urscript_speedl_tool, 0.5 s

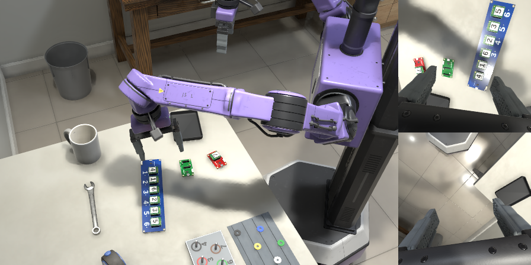R 91 807 1111, 0 100 0, -24 0 -97, 94. L -87 898 746, 20 98 -8, -97 19 -15, 94. Camera 1033, 1 74 67, 100 -1 0

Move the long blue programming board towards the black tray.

speedl(in_tool([0.000, 0.000, 0.000, 0.00, 0.00, 0.00]), a=5) # right
rq_move(0) # right
speedl(in_tool([0.085, 0.041, -0.041, -0.27, -0.13, 0.02]), a=5) # left
rq_move(0) # left
